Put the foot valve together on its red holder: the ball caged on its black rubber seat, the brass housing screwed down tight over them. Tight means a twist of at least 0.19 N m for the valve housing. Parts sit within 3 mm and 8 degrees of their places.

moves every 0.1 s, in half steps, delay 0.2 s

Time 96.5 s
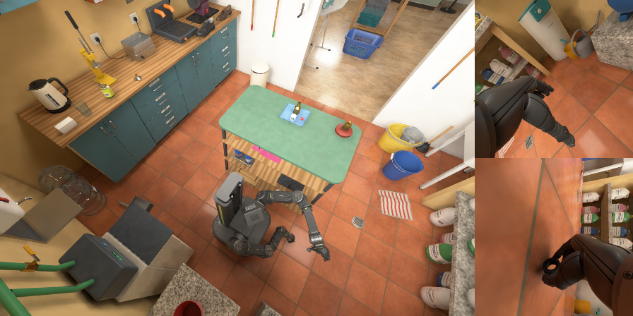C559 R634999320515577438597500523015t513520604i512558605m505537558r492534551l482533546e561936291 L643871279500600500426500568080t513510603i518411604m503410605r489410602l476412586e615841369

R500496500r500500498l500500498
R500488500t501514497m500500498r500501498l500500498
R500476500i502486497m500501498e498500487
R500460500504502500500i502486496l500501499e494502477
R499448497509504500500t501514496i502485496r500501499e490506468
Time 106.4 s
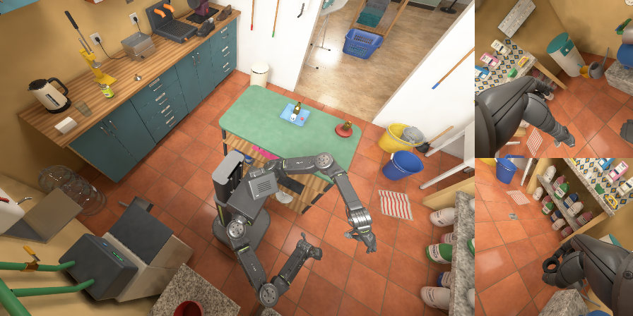C559 R616823278500600500599500486015t513520604i514558605m505538552r491536547l482535543e536774231 L643744279500600500426500568080t513510603i518411604m503410605r489410602l476412586e615715369

R499442502e502444501 L499444502e502448496
R499442502e502446501 L499444502e500448496
R499444502e502448501 L498446504e500450496
R497448501e502450501 L496446503e500452496
R497452501e502452501 L497450501e502452496
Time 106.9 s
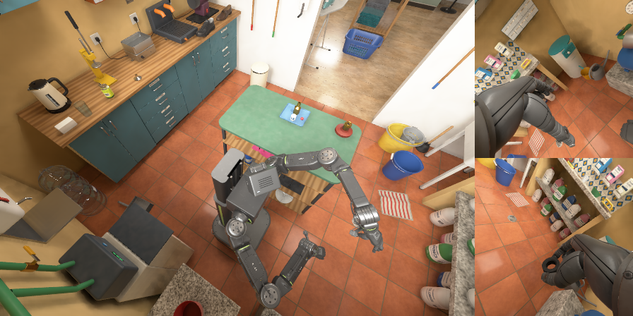C559 R616811279500600500599500486015t514520604i514558605m505538552r491536547l482535543e536761231 L643732279500600500426500568080t513510603i518411604m503410605r489410602l476412586e615702369

R497448501e502448501 L499446502e502450496
R499446502e502448501 L499446502e502448496
R499444502e502446501 L498446504e501448498
R499446502e502448501 L498446504e502450496
R499448502e502448501 L499448502e502450496
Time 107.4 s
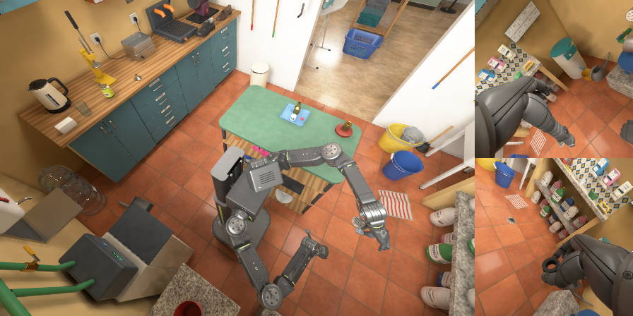C559 R616802278500600500599500486015t514520604i514558605m505538552r491536547l482535543e536752231 L643722279500600500426500568080t513510603i518411604m503410605r489410602l476412586e615693369

R499444502e502446501 L499444502e500448496
R499446502e502448501 L497446501e500448496
R499442502e502446501 L496442503e500448496
R497446501e502448501 L496446503e502450496
R497444501e502446501 L498444504e500450496
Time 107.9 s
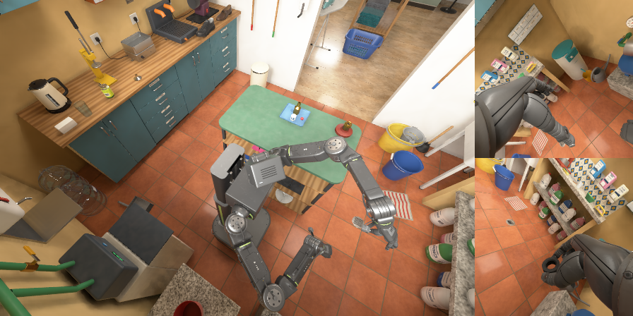C559 R616790279500600500599500486015t514520604i514558605m505538552r491536547l482535543e536741231 L643711279500600500426500568080t513510603i518411604m503410605r489410602l476412586e615682369

R497448501e502450501 L499448502e500452496
R499450502e502452501 L499450502e500452496
R499450502e502452501 L499450502e502452496
R499448502e502450501 L498448504e502450496
R499444502e502448501 L498446504e502450496
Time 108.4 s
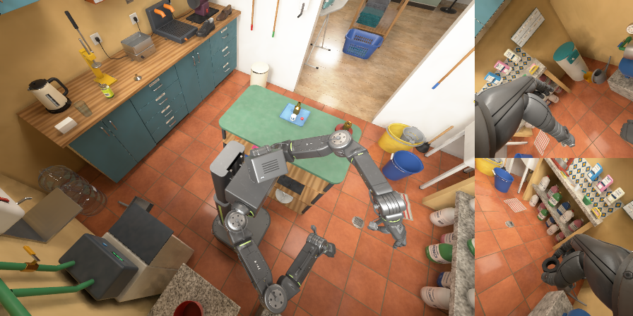C559 R616779278500600500599500486015t514520604i514558605m505538552r491536547l482535543e536728231 L643699279500600500426500568080t513510603i518411604m503410605r489410602l476412586e615669369

R499446502t500515496e502448501 L496448503e502450496
R499446502e502448501 L497446501e500450496
R499448502e502448501 L497446501e500450496
R497446501e502448501 L499444502e500450496
R497446501e502448501 L498446504e502450496
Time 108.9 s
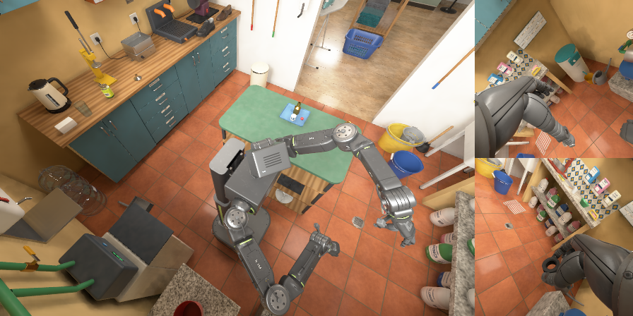C559 R616768279500600500599500486015t514520604i514558605m505538552r491536547l482535543e536717231 L643688279500600500426500568080t513510603i518411604m503410605r489410602l476412586e615658369

R497446501e502448501 L498448504e502450496
R499452502e502452501 L498452504e504452497
R499458502e501454503 L499458502e504452497
R499468502e501464503 L499466502e504462497
R499476502e502474501 L497476501e502474496
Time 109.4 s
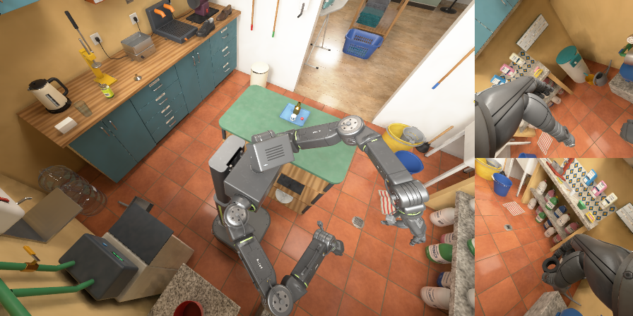C559 R616758278500600500599500486015t513520604i514558605m505538552r491536547l482535543e536709231 L643679279500600500426500568080t513510603i518411604m503410605r489410602l476412586e615649369

R499484502 L496486503e502488496
hold
hold
hold
R496498503
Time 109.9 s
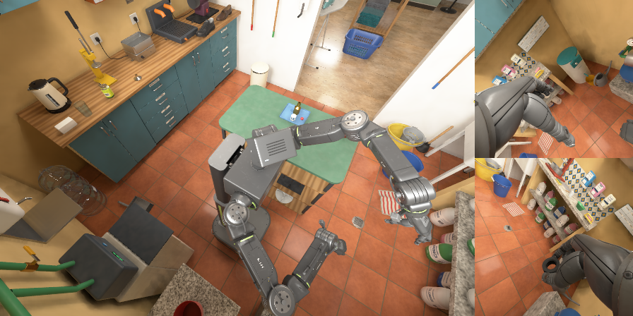C559 R616754278500600500599500486015t513520604i514558605m505538552r491536547l482535543e536703231 L643674279500600500426500568080t513510603i518411604m503410605r489410602l476412586e615644369

hold
hold
hold
B496500500
B490500500
L495496504 B482500500
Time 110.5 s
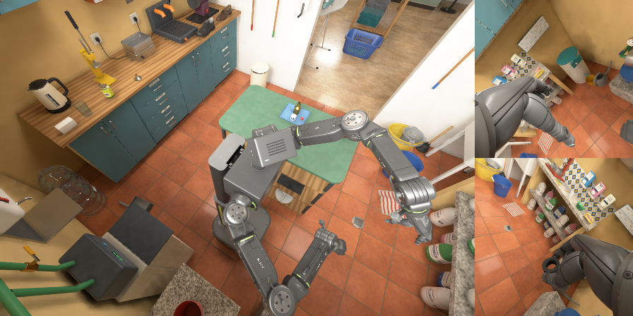C559 R616753278500600500599500486015t513520604i514558605m505538552r491536547l482535543e536703231 L643674279500600500426500568080t513510603i518411604m503410605r489410602l476412586e615644370

B474500500
B467500500
B461500500
B454500500
B448500501
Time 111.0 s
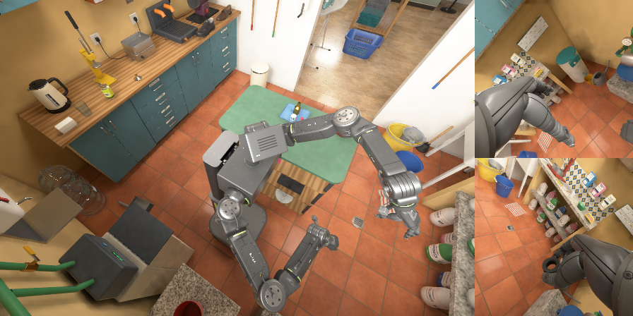C559 R605753285500600500599500486015t513520604i514558605m505538552r491536547l482535543e523703239 L632674286500600500426500568080t513510603i518411604m503410605r489410602l476412586e603643378

B443499501
B439499500
B435500500
B432500500
B429500501
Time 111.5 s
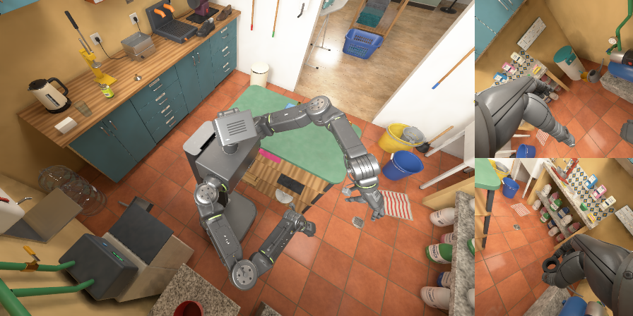C559 R580753301500600500599500487015t513520604i514558605m505538552r491536547l482535543e498703256 L607674302500600500426500568080t513510603i518411604m503410605r489410602l476412586e577644394

B427500501
R499498502 B426500500
B427500500
Rt502515496 B428500500
B429499500
